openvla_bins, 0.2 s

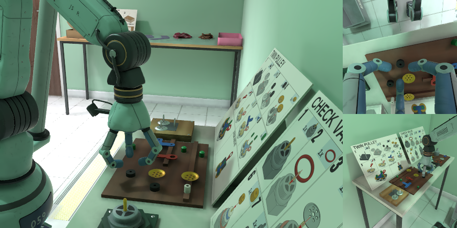R -92 110 735, -2 94 34, 76 -21 61, 39, tips 0 -28 132, 24 14 132, -23 14 132. Base. Camera 397, 3 -94 -34

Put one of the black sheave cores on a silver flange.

128 129 128 128 127 128 70 128 128 128 128 128 128 128 128 128 128 128 128
